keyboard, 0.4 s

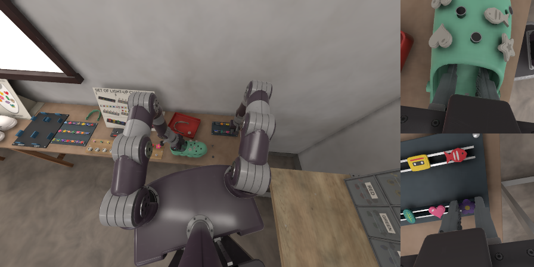R 250 864 492, 0 100 0, 100 0 -9, 23. L -105 841 354, 42 91 -3, -8 0 -100, 30. Base. Head -13 61. Camera 893, 0 87 48, 100 0 0

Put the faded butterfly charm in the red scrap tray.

R> r8 x23
